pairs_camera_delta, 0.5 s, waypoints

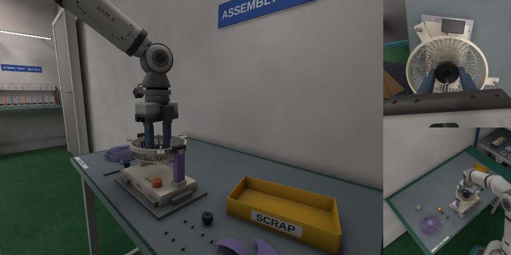R -88 52 513, 0 98 19, 60 -15 78, 48. Base. Camera 275, 1 -98 -19

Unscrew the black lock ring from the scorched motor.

position x=-1 y=-1 z=+0 rotation rx=+0.2 ry=-43.9 rz=-8.0 grip=-8
